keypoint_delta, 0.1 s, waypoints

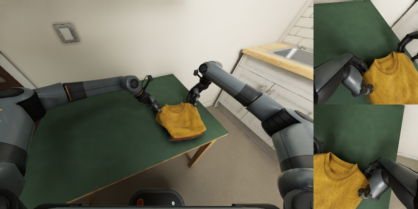R 219 459 452, -19 70 -69, -19 66 72, 42, tips 17 18 124, 26 76 125, 6 77 125, -15 76 121. L 12 454 400, 64 59 -49, 1 -65 -76, 42, tips 17 -17 123, 26 -76 124, 6 -76 125, -15 -77 121. Base. Head 0 46. Camera 525, 0 72 70, 100 0 0

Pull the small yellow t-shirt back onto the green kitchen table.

R501500494499503504501497497t500500500i500500500m500500500r500500500 L502499495498505504498499497t500500500i500500500m500500500r500500500 B500500500 E499500
